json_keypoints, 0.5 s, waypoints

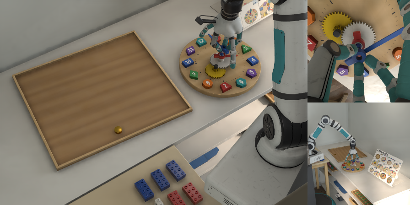R 451 -319 105, 0 0 -100, -30 -95 0, 19, tips 0 -17 146, 89 -29 145, 11 15 146, -10 14 146, -89 -29 145. Base. Camera -101 772 1316, 38 -48 -79, -77 -64 2
{"arm": {"points": [451.7, -319.2, 224.7, 457.3, -300.7, 104.6, 445.5, -337.9, 104.7], "thumb": [0.0, -16.5, 146.3], "index": [89.5, -29.1, 145.0], "middle": [10.7, 14.7, 146.5], "ring": [-10.4, 14.4, 146.3], "little": [-88.8, -28.7, 145.1]}, "base": [0.0, 0.0, 0.000]}

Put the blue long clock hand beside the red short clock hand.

{"arm": {"points": [453.5, -318.8, 216.9, 455.5, -306.5, 96.9, 448.8, -329.5, 96.9], "thumb": [0.0, -6.1, 140.5], "index": [89.7, -29.3, 144.9], "middle": [4.9, 6.2, 141.1], "ring": [-3.6, 7.3, 141.3], "little": [-88.7, -28.6, 145.2]}, "base": [0.1, 0.0, 0.000]}
